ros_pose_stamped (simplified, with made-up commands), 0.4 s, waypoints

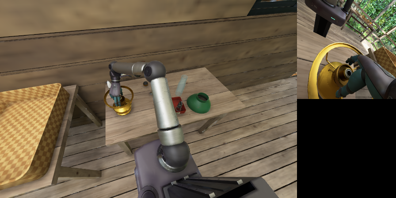R 522 202 130, 0 0 -100, -94 34 0, 92, tips 15 -7 124, 24 100 125, 6 101 125, -10 40 66, -22 39 60. Base. Head -17 52. Camera 15 132 730, 59 -18 -79, -29 -96 0
pose: {position: {x: 0.5222, y: 0.2025, z: 0.1298}, orientation: {x: 0.573, y: -0.820, z: 0.000, w: 0.001}}
gripper: {position: 0.0923}
thumb: {thumb_x: 0.0152, thumb_y: -0.0069, thumb_z: 0.1244}
index: {index_x: 0.0236, index_y: 0.1000, index_z: 0.1252}
middle: {middle_x: 0.0064, middle_y: 0.1007, middle_z: 0.1254}
ring: {ring_x: -0.0100, ring_y: 0.0400, ring_z: 0.0659}
little: {little_x: -0.0216, little_y: 0.0392, little_z: 0.0598}
base: {forward: 0.0000, left: 0.0000, turn_left: 0.000}
head: {pan: -0.296, tilt: 0.906}

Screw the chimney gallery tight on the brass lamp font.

pose: {position: {x: 0.5221, y: 0.2027, z: 0.1298}, orientation: {x: 0.572, y: -0.820, z: 0.001, w: 0.001}}
gripper: {position: 0.0557}
thumb: {thumb_x: 0.0153, thumb_y: 0.0070, thumb_z: 0.1248}
index: {index_x: 0.0236, index_y: 0.0844, index_z: 0.1255}
middle: {middle_x: 0.0064, middle_y: 0.0849, middle_z: 0.1255}
ring: {ring_x: -0.0101, ring_y: 0.0400, ring_z: 0.0651}
little: {little_x: -0.0214, little_y: 0.0392, little_z: 0.0599}
head: {pan: -0.295, tilt: 0.905}
